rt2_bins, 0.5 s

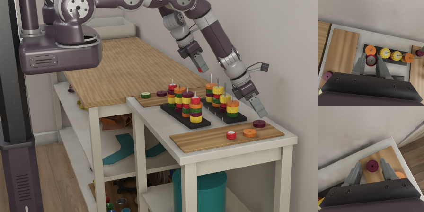R 663 -203 66, 49 -12 -86, -25 -97 0, 56. L 573 92 159, 51 0 -86, 1 -100 0, 31. Base. Camera -131 -1592 638, 28 90 -33, 95 -31 -4

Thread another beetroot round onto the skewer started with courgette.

0 128 128 111 128 128 128 104 145 128 127 128 128 128 175 128 128 128
